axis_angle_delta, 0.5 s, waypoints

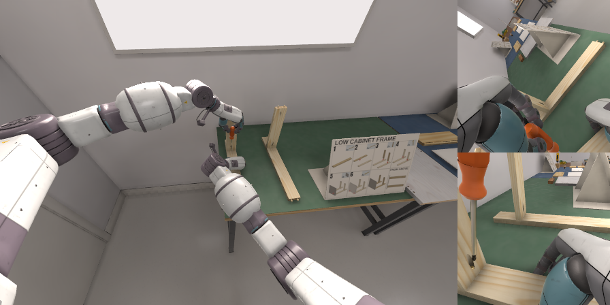R 723 -5 820, 53 9 -84, 15 -99 -1, 34, tips 21 20 153, 21 94 154, 9 56 79. L 752 13 1054, 37 0 -93, -9 99 -4, 10, tips 27 -44 152, 35 -79 155, 9 -69 152. Base. Head 2 46. Camera 124 3 1538, 70 3 -72, 4 -100 0

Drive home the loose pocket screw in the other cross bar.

right position: -0.1 -0.1 0.0; rotation: -0.89 0.43 -0.13 0.1; gripper: 1.8; thumb: 0.3 2.9 -0.6; index: 0.5 -2.9 -0.6; middle: 0.0 0.0 0.0
left position: 1.4 -0.5 -1.2; rotation: -0.12 -0.08 0.99 7.9; gripper: 0.0; thumb: -0.4 -2.4 -1.0; index: -0.4 1.9 -0.6; middle: 0.0 0.7 -0.3
base: 0.0 0.0 0.0
